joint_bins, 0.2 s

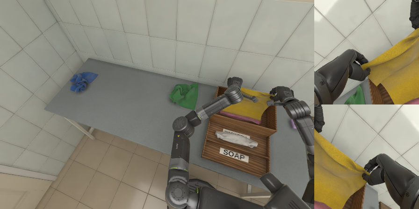R joints 83 31 -54 81 37 -68 38, 705 -182 236, 41 3 -91, 91 6 41, 5, tips 16 39 123, 21 59 126, 4 58 125, -13 53 122, -27 55 109. L joints 85 11 -55 71 28 -70 42, 712 28 236, 41 -5 -91, -90 12 -41, 3, tips 16 -42 121, 21 -60 125, 4 -62 125, -13 -57 122, -27 -59 109. Torso joints 254. Base. Camera 12 245 1010, 49 23 -84, 32 -95 -7

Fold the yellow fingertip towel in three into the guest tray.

124 127 127 126 121 137 129 0 128 128 128 128 128 128 128 128 128 128 128 128 128 128 128 125 127 126 125 122 136 129 0 128 128 128 128 128 128 128 128 128 128 128 128 128 128 128 128 128 128 128
